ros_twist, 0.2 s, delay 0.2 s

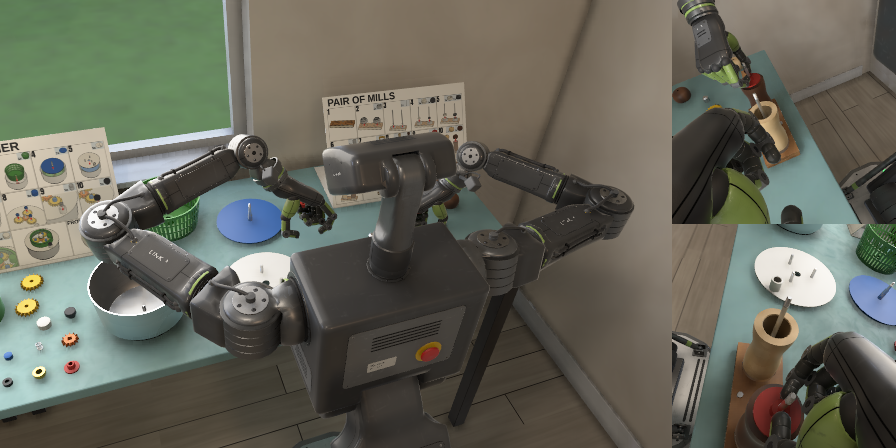R 306 -254 133, -30 3 -95, 35 93 -8, 3, tips 18 33 107, 19 58 108, 6 44 66, -10 42 59, -22 40 53. L 302 31 218, -38 1 -92, 3 100 0, 24, tips 17 -19 107, 17 -74 108, 7 -44 74, -10 -41 66, -21 -39 60. Base. Camera -544 342 1079, 68 -30 -67, -35 -94 6

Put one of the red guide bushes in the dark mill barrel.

right_twist: {linear: {x: 0.004, y: 0.002, z: 0.007}, angular: {x: 0.00, y: 0.00, z: 0.00}}
right_gripper: {position: 0.000}
right_thumb: {thumb_x: 0.001, thumb_y: 0.002, thumb_z: -0.005}
right_index: {index_x: 0.000, index_y: 0.000, index_z: 0.000}
right_middle: {middle_x: 0.000, middle_y: 0.000, middle_z: 0.000}
right_ring: {ring_x: 0.000, ring_y: 0.000, ring_z: 0.000}
right_little: {little_x: 0.000, little_y: 0.000, little_z: 0.000}
left_twist: {linear: {x: 0.000, y: 0.000, z: 0.000}, angular: {x: 0.00, y: 0.00, z: 0.00}}
left_gripper: {position: 0.024}
left_thumb: {thumb_x: 0.000, thumb_y: 0.000, thumb_z: 0.000}
left_index: {index_x: 0.000, index_y: 0.000, index_z: 0.000}
left_middle: {middle_x: 0.000, middle_y: 0.000, middle_z: 0.000}
left_ring: {ring_x: 0.000, ring_y: 0.000, ring_z: 0.000}
left_little: {little_x: 0.000, little_y: 0.000, little_z: 0.000}
cmd_vel: {linear: {x: 0.000, y: 0.000}, angular: {z: 0.00}}
